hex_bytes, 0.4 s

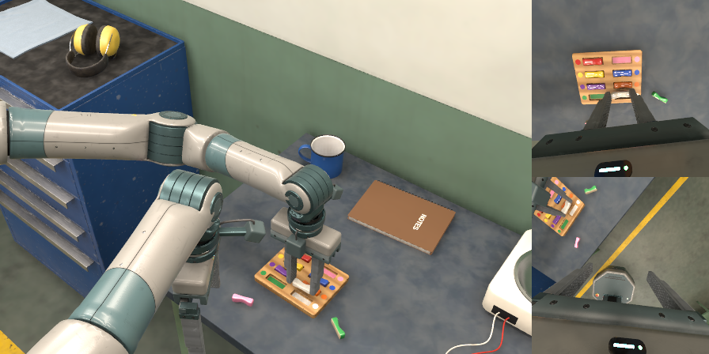R -106 818 576, 0 100 0, -10 0 -99, 128. L 65 992 779, 0 100 0, 83 0 -56, 44. Camera 1889, -1 67 74, 100 1 0

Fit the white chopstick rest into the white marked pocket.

8008008008008008000007AB82883480B80589BB3F
